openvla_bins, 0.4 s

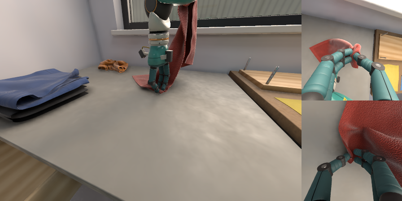R 31 -50 389, 5 81 58, 59 -49 64, 8, tips 0 -12 145, 12 12 147, -12 13 146. L 123 -338 318, 29 56 77, 94 -2 -34, 0, tips 0 11 146, 12 -6 146, -12 -6 147. Base. Head 14 32. Camera 979, 0 -85 -52

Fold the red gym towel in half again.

130 127 130 128 128 128 0 128 132 128 128 124 128 128 124 128 128 128 128 128 128 128 0 128 128 128 128 128 128 128 128 128 128 128 128 128 128
